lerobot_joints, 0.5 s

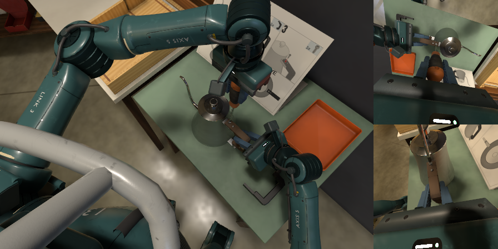R joints 9 23 -16 115 -121 73 -38, 437 -80 122, 32 72 -61, 92 -40 0, 22. L joints 97 6 -80 78 -85 102 -130, 461 -35 313, 0 0 -100, 39 92 0, 31. Torso joints 405. Base. Camera 181 -96 782, 32 26 -91, 42 -90 -11
{"right_j1.pos": 9.0, "right_j2.pos": 22.7, "right_j3.pos": -15.9, "right_j4.pos": 114.8, "right_j5.pos": -120.6, "right_j6.pos": 73.4, "right_j7.pos": -38.2, "right_grip.pos": 20, "left_j1.pos": 96.8, "left_j2.pos": 5.6, "left_j3.pos": -80.2, "left_j4.pos": 77.9, "left_j5.pos": -85.4, "left_j6.pos": 101.7, "left_j7.pos": -129.8, "left_grip.pos": 28, "t1.pos": 404.7, "forward.pos": 0.0, "left.pos": 0.0, "turn_left.pos": 0.0}

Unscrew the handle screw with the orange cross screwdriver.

{"right_j1.pos": 9.0, "right_j2.pos": 22.7, "right_j3.pos": -15.9, "right_j4.pos": 114.8, "right_j5.pos": -120.6, "right_j6.pos": 73.4, "right_j7.pos": -38.2, "right_grip.pos": 0, "left_j1.pos": 96.5, "left_j2.pos": 5.4, "left_j3.pos": -79.7, "left_j4.pos": 78.0, "left_j5.pos": -85.8, "left_j6.pos": 102.1, "left_j7.pos": -151.8, "left_grip.pos": 0, "t1.pos": 404.8, "forward.pos": -0.1, "left.pos": 0.1, "turn_left.pos": 0.0}
